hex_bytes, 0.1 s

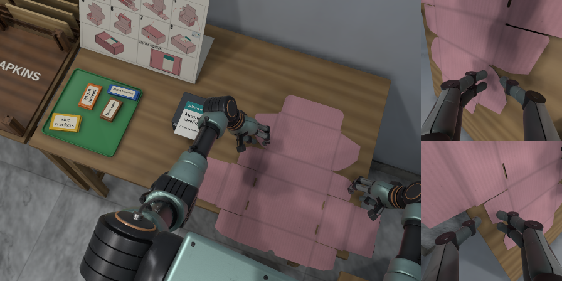R 432 1237 315, -35 89 30, -68 -46 57, 26, tips 0 -27 148, 12 16 146, -12 16 146. L 150 1244 484, 53 85 -4, -85 53 7, 21, tips 0 23 148, 12 -15 146, -12 -15 146. Base. Camera 1279, 0 93 36, 100 0 0

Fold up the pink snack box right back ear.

7C3802805759841791DA28008227FE8008008008008008008167D87BD800800800DDF800800800800800800800800800800800800
